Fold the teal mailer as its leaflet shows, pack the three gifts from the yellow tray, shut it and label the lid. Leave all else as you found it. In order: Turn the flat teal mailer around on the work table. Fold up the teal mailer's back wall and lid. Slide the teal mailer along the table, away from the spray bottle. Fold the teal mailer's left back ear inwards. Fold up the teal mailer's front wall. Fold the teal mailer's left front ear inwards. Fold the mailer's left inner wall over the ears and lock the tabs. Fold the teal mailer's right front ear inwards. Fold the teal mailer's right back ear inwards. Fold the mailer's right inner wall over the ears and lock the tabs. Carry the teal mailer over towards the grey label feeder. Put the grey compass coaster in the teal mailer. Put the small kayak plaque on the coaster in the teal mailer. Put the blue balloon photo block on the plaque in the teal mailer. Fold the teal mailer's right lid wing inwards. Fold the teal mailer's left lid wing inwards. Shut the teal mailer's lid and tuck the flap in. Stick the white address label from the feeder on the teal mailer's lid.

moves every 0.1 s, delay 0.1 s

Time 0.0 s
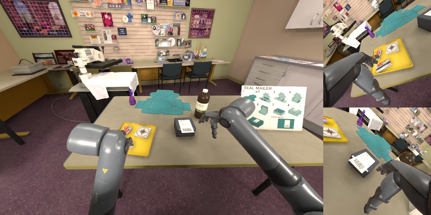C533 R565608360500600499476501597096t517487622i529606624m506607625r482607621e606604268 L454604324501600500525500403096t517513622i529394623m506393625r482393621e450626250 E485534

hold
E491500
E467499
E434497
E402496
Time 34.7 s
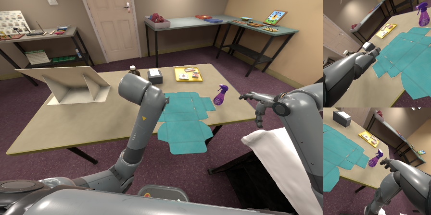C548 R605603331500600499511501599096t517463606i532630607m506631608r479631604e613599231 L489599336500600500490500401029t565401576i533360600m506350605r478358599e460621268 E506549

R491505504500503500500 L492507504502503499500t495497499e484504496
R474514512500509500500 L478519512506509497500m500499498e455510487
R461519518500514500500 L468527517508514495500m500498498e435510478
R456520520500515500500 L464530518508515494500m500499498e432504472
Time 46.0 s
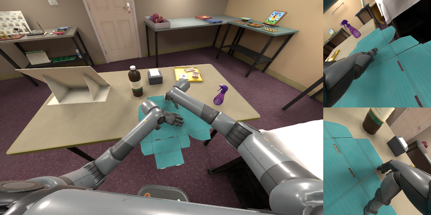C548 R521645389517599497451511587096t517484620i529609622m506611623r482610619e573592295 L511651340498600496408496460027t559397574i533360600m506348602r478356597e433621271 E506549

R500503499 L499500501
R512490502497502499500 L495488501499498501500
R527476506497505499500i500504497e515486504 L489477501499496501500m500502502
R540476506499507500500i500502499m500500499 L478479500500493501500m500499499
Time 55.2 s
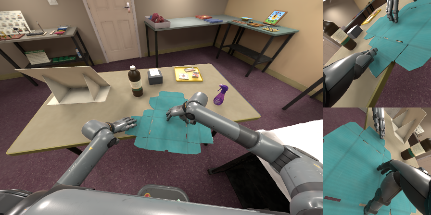C548 R527641348518598507409514540096t517484620i529609622m506608624r482610619e602594273 L447648327502600496461497408025t559397574i533357596m506354608r478356597e404612225 E506549

R518494528500517500500m500502499 L495493519506509495500m500495495r500500499
R519499530500517500500e496496508 L494502522507510494500m500492492r500499498
R520501530500517500500m500502499 L493505523508510494500m500492492
R520501530500517500500 L493506522508509494500r500499498
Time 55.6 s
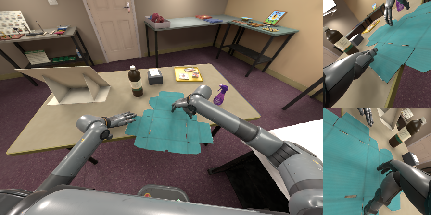C548 R535638360519598502422514561096t517484620i529609622m506609623r482610619e601592276 L445646336510599504450508414027t559397574i533357596m506350604r478357599e401611230 E506549

R519501529500517500500 L493506521508509494500r500498497
R520500529500517500500 L493506522508510494500
R520500529500517500500 L494507523508510494500r500497497
R519501529500517500500 L494507523508509494500
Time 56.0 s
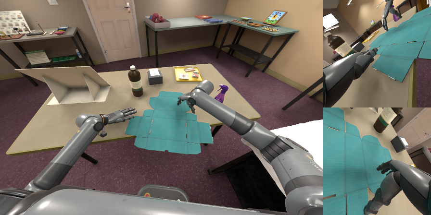C548 R544639373518598496441514579096t517484620i529609622m506610623r482610619e598591280 L443649346520597513439523424029t559397574i533357596m506347601r478358600e397609236 E506549

R520501530501517500500 L493507522508509493500
R520501529501517500500 L493507522508510493500r500498497
R519501529500517500500 L494506522509510494500r500499499
R518504528500516500500 L494506522509510494500
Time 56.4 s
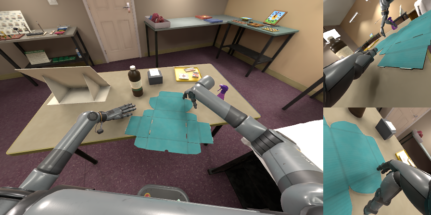C548 R553639386516598491464514592096t517484620i529609622m506610623r482610619e592590286 L440652356532592521432538438029t559397574i533357596m506347601r478355596e396608245 E506549

R514508525501514500500 L494507522508510494500r500501501
R507514516501508499500 L494507523508510494500
R500517507 L495506521507509494500
R498512502 L497503512505505497500
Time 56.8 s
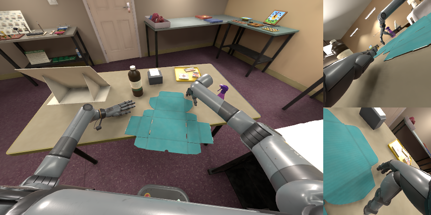C548 R558644394515598488480515597096t517484620i529609622m506610623r482610619e585589292 L438655366545585527428552454029t559397574i533357596m506347601r478356597e401611258 E506549

L499501503
L500501500500500500500
hold
Ri500501499m500502500
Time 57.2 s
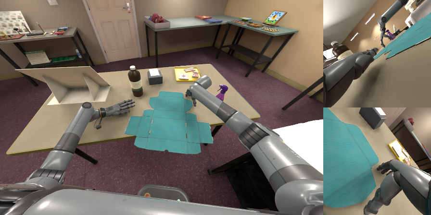C548 R557645396515598490480513597096t517484620i529609622m506609623r482610619e583589292 L438655369547584528428555458029t559397574i533357596m506347601r478356597e403611263 E506549

R498505500m500503500
R485505507498498500500
R470504515498496500500
R462504517498495500500m500503500
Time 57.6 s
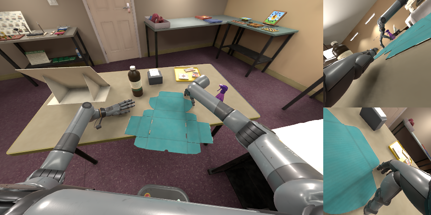C548 R553645398515598491478513597096t517484620i529609621m506610623r482610619e581589294 L437655369547584528428555458029t559397574i533357596m506347601r478356597e403611263 E506549

R460504515498495500500 L499501501
R460504512498495500500i500500501m500502501
R463504510499495500500
R477504505
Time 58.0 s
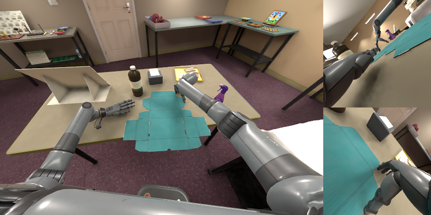C548 R537645405516598491472513595096t517484620i530610621m506612623r482610619e564584301 L437655369547584528428555457029t559397574i533357596m506347601r478356597e403611263 E506549

R491504501i500499500
Ri500501499
Ri500500499m500499500
R500502497498499500500
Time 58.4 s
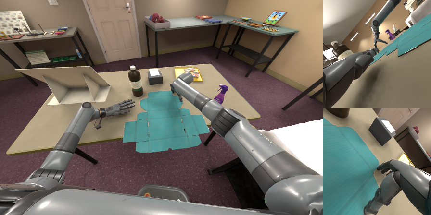C548 R533645406516598492471512595096t517484620i529610622m506612623r482610619e558581303 L437655369547584528428555457029t559397574i533357596m506347601r478356597e403611263 E506549

R502490490498499501500 L500501501
R506476480e542508490 L500501502
R502479466500499502500m500499500 L501500501
R492493454500498504500 L501499501500501500500
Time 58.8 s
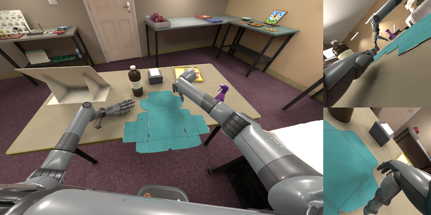C548 R535638400515599492470513595096t517484620i529609621m506611623r482610619e568584300 L437656369547584528428555457029t559397574i533357596m506347601r478356597e403611263 E506549

R486500449500497504500 L501500501
R485501449500497504500 L500501502
R486502449500497505500 L500501502
R486502448500497505500
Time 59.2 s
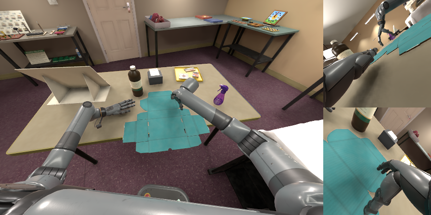C548 R528638379509599494466509594096t517484620i529609621m506610623r482610619e583595288 L438656370548584527428555458029t559397574i533357596m506347601r478356597e404611264 E506549

R486502448501497504500 L501501501500501500500
R485502448501497504500e518513471
R484502448500496504500 L500500502
R485502449500496504500 L500500502
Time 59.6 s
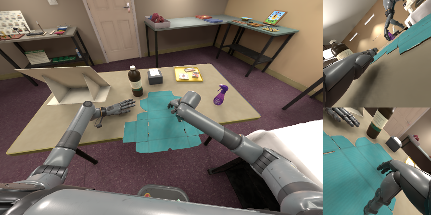C548 R522639356503600496462505592096t517484620i529609621m506610623r482610619e592602274 L438656370548584526427555459029t559397574i533357596m506347601r478356597e404610266 E506549

R486502449500497504500 L501500502500501501500
R486502449500497504500
R486503450501497504500 L500501501
R487504453501497504500 L500501501
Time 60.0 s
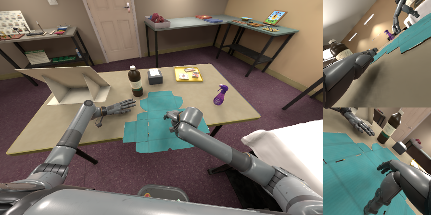C548 R515640334497600498458501591096t517484620i529609621m506610623r482610619e597608261 L438656371548584526426554459029t559397574i533357596m506347601r478356597e404610267 E506549

R491509466500498503500 L500500502
R494516481 L500500502500501500500
R497519493 L501501502
R499517499 L501501502
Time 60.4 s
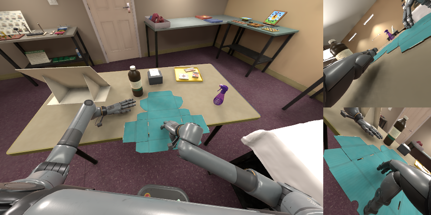C548 R511645322494600498455499590096t517484620i529609621m506610623r482610619e598611250 L438657372548584526426554460029t559397574i533357596m506347601r478356597e405610268 E506549

R500511499
R501510499498500500500
hold
hold
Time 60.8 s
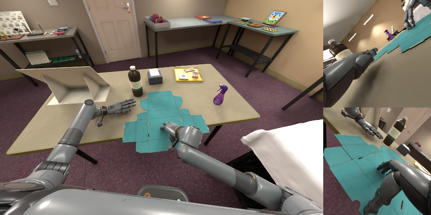C548 R511647322492600501456495590096t517484620i529609621m506610622r482610619e598612248 L438657372548584526426554460029t559397574i533357596m506347601r478356597e405610269 E506549

R501511499502500500500
R501513498508500502500m500500502
R501514497511499503500
R501514498511499502500
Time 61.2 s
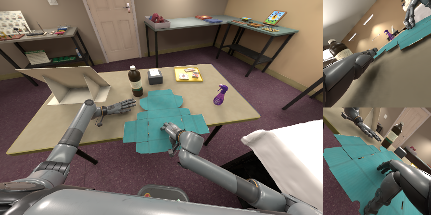C548 R511648322490599512456484588096t517484620i529609621m506610623r482610619e598612243 L438657372548584526426554460029t559397574i533357596m506347601r478356597e405610269 E506549

R500513499511500502500e498503477
R500513500512500502500
R500513500512500502500t501500500
R500513501512500502500
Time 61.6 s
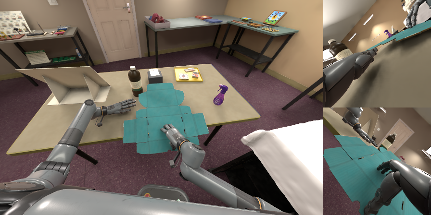C548 R511651322486593533457464583096t516484620i529609621m506610623r482610619e597614231 L438657372548584526426554460029t559397574i533357596m506347601r478356597e405610269 E506549

R500512502512500502500
R500512502511500502500
R500510502506500500500
hold
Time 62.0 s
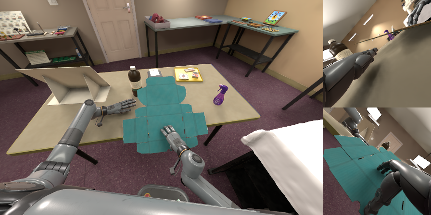C548 R511653322483585551458447574096t517484620i529609621m506611623r482610619e588617216 L438657372548584526426554460029t559397574i533357596m506347601r478356597e405610269 E506549

Rm500499500
hold
L502501501
L516501503
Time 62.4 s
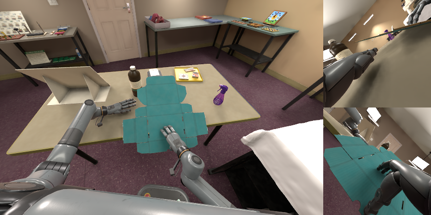C548 R511653322484584551458447574096t517484620i529609621m506611623r482610619e586618213 L438657372548584526426554460029t559397574i533357596m506347601r478356597e405610269 E506549

Rt502500500m500498501 L532501505
L539501506
L540500505
L540500505
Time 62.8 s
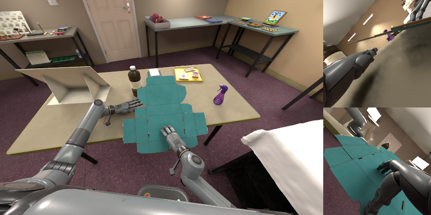C548 R510653322484584551458447574096t517484620i529609621m506611622r482610619e586618214 L452657374548584526426554460029t559397574i533357596m506347601r478356597e408612270 E506549

L536501505
Rm500497502 L522501503
L508500501
hold
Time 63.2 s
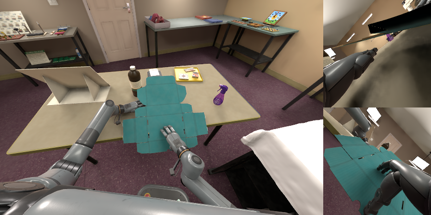C548 R510653322484584551458447573096t517484620i529609621m506611623r482610619e586618214 L465657375548584526426554460029t559397574i533357596m506347601r478356597e412614271 E506549

R500506502498500500500 L499501501
Rm500497501
Rt501500501
R500505503m500496501
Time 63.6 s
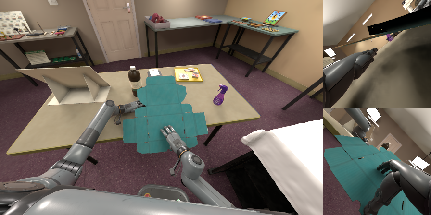C548 R510653322483584551458447573096t517484620i529609621m506611623r482610619e586618213 L465657375548584526426554460029t559397574i533357596m506347601r478356597e413614271 E506549

R500502503493500499500 L499501502500501499500
R500501503487500497500 L500501503499501498500
R501500502484500496500t501500500 L501501504499502498500
R501501502483500496500 L500501504499502499500
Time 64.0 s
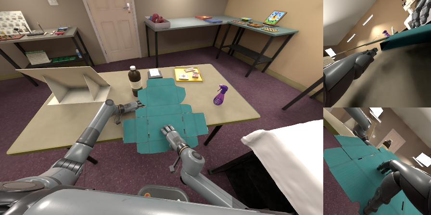C548 R510652322485589542457455579096t517483620i529609621m506610623r482610619e592617221 L465657376550583525427556461029t559397574i533357596m506347601r478356597e413614272 E506549

R500502502483500497500 L500500504499502499500
R501503502483500497500 L500500503499502498500
R501504502483500496500t501501500e507494535 L501500504499502498500
R500505503483500496500t500501499 L500499504499502499500
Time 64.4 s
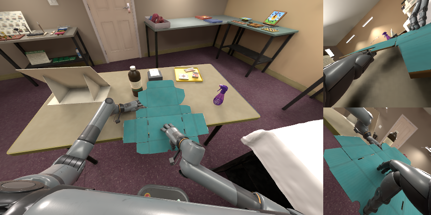C548 R510649322488596523456474586096t518484621i529609621m506611622r482610619e598614234 L465657377552582522427557462029t559397574i533357597m506347601r478356597e414613275 E506549

R500507503482500496500 L500499504499502498500t499499499
R501509502482499496500t499499500m500497503 L500500504498502498500
R501511501486499496500t499499500 Lt498499499
R501514500490500497500 Lt497499500
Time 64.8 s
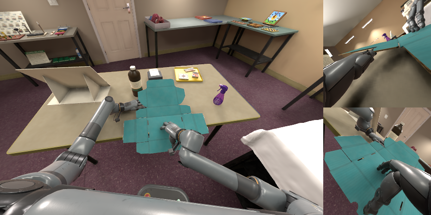C548 R510646323490599507455489589096t517484620i529609621m506610622r482610619e599611246 L465656378554582520426557464029t560397574i533357596m506347601r478356597e415612278 E506549

hold
Lt497499500
Rt500496497i500504498m500502501r500504498 L500499501
R501517499t500490495i501509494m500506498r499509495 L501492496499503501500
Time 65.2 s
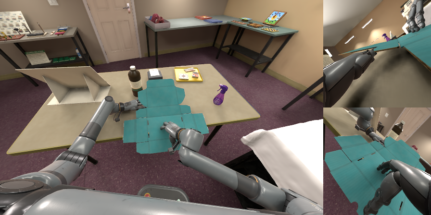C548 R510646322490599507456490589096t517484620i529609621m506610622r482610619e599611247 L465656378554582520426557464029t559397574i533357596m506347601r478356597e415612279 E506549

R502519497t500486492i502514490m500513493r499510494 L502485490498507502500t497498500
R503519496t500484489i502516488m500523486r498517487 L503482487498509503500t497499500
R503519497t500487490i502513490m500522486 L504483486498510504500t501500500
R502518499t499485490m500521487r499510491 L505485484498510505500t500500499i500499499e487491500
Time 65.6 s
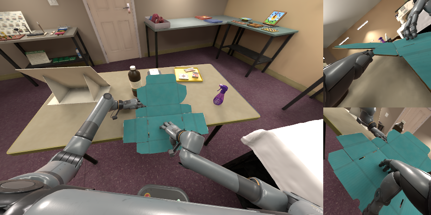C548 R511648320491599506456490589096t518480617i531625610m506620613r480624609e600611245 L466649373553584513421554471026t552395574i533357596m506347601r478356597e412611278 E506549

R502516500m500518489r499506494 L506488483498511507500t503501500e487491500
R502514500m500510493 L508491483498511508500i500499499
R502512499m500498502 L509493485498510509500t507502500i500501501
R502511498m500493506r500501501 L510498486498509509500t507502500
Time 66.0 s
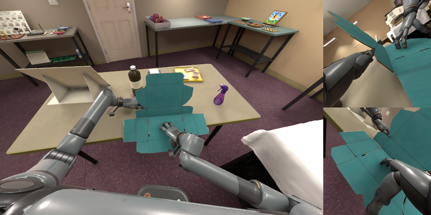C548 R512651319492600505456492589096t517465609i532630606m506640600r479634599e600611243 L468644365545589502412545482027t551395574i533356595m506347601r478356597e408607278 E506549

R503511497m500492506r500498503 L510501488499509510500
R503512496m500490507r500499503 L510502489499509511500t505502500i500499499
R504511497m500488508r500497504 L509503490499508511500
R503512498499500500500i500499501m500487509r500496504 L506503490502507513500t506502499i500501500
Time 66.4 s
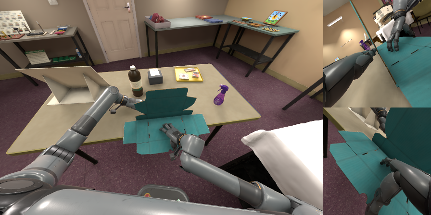C548 R512652317491599504455492589096t517463606i532631605m506639602r479635600e600611241 L471644360531595495405531493027t554395574i533356596m506347601r478356597e406605280 E506549

R502514499504501501500m500485510r501494505 L503501489505506515500t508503499i500500499
R502515498505501502500i500498502m500485509r501494504 L502500489507505516500i500501500
R502516499505501503500m500484509r501494504 L502501489507504517500
R502517500506501503500m500484509 L501501489507503517500t506502500
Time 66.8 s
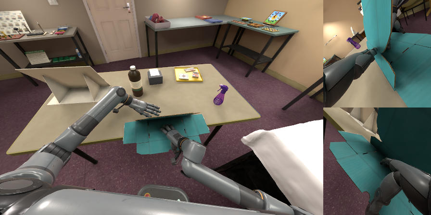C548 R512654318486598516456480587096t517463606i532631606m506636605r479633603e600612236 L472644355510600501401510503029t560397573i533357596m506347601r478356597e404602282 E506549

R502517499506501503500i500498501m500483508r501495503 L501502490507503516500t506502500i500500501
R502517499506501503500m500483508 L501508491506502512500t504502500
R502517500505501502500m500483508r501495503 L501514493504501508500t501501501
R502514500501501501500m500484508 L501514494502501506500t500500501
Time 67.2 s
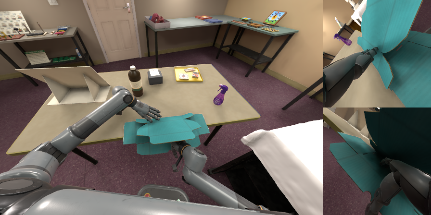C548 R512657319481593530457464583096t517463606i532629607m506633606r480631604e597614225 L472644352491599510401491504030t561398573i534355594m506347601r478356597e401600281 E506549

R502511500498500500500m500484507 Lt501501501i500503503
Rm500484507 Lt502501500
Rm500484507 L501512496t500500501
Rr500497502 L501512496501503505500i500503504
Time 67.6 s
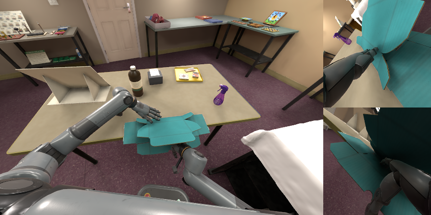C548 R512658319479592533458461582096t517463606i532629607m506632607r480630604e595615222 L472645352491599510400491504030t561398574i534355594m506347601r478356597e401600281 E506549

Rt499500500m500483507 Lt498500501
Rr500498502 L501512495t500500501i499504505
L501513493t497499500
L502514491501502506500
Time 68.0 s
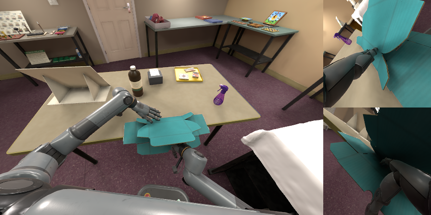C548 R512658319479592533458461582096t517463606i532629607m506632607r480630605e595615222 L472645352492599510400491503030t560398574i534356595m506347601r478356597e401600281 E506549

Ri500499500 L502515489t501500500i499505505
Ri500501500 L503515488t499500500i499505506
Ri500501500m500484507r500499501 L503515489501504507500i499506506
R502510501r500499500 L503515489t498500500
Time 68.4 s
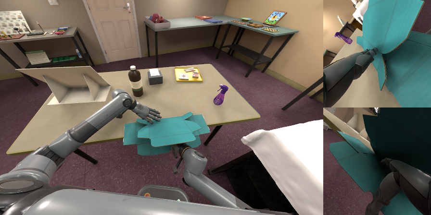C548 R512658318479592533458461582096t516463606i532630606m506631607r480629605e595615221 L472646350492599510400492500029t558397574i534356595m506347601r478356597e400601279 E506549

Lt498500500i499506507
Rt501500499m500485507r500500499
Rr500501500 Lt501500500i499506507
Rr500501500 Lt500499500i499507508
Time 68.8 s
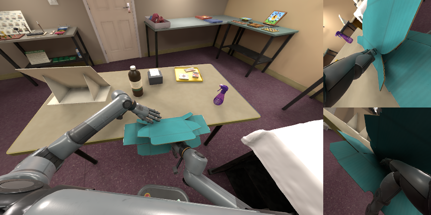C548 R512658318479592533458461582096t516463606i532630606m506630607r480629605e595615221 L472646350493599510400493498029t556397574i534356595m506347601r478356597e400601277 E506549

Rr500501500 L503513492t501500500
Rm500486508r500501499 L503515492t500499500
L503517491t503501500i499508508
Rm500487508 L503518491i499508509
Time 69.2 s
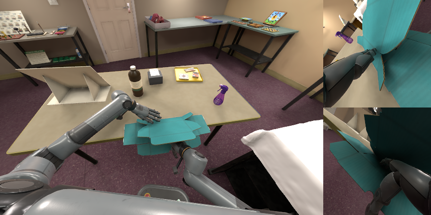C548 R512658318479592533458461582096t517463606i532630606m506630608r480630604e595615221 L472647350493599511400493498028t555396574i534355594m506347601r478356597e400602277 E506549

Rm500487507 L503518491t504502500
Lt505502500i499509510
hold
Rm500488507 Lt505502500
